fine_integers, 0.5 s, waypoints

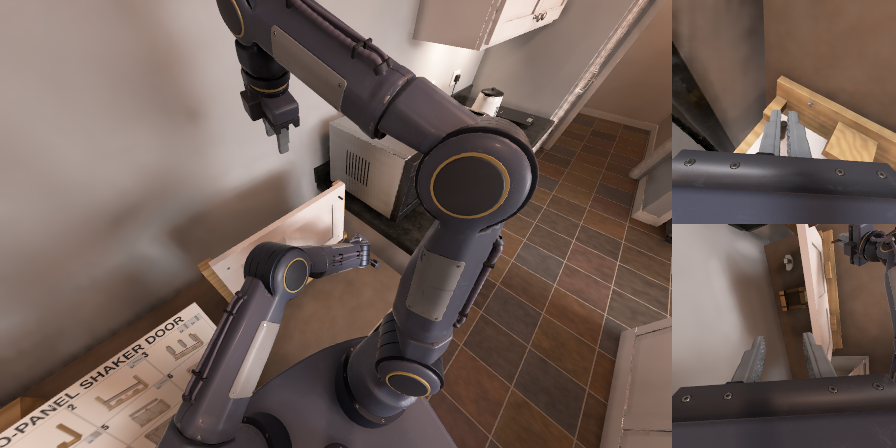R 490 -144 1362, 36 -4 -93, -93 -14 -35, 42. L 472 -337 871, 61 -27 -75, -24 84 -50, 7. Base. Head -29 49. Camera 42 -40 1597, 58 -32 -75, -48 -88 0
48984,-14381,136186,-21779,19162,-4463,4187,47191,-33711,87063,-5213,24396,-5607,663,0,0,0,-4996,8502

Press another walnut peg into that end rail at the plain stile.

48960,-14379,136194,-21785,19161,-4472,4187,48924,-33940,86017,-5139,24362,-5638,46,14,4,1,-5002,8489
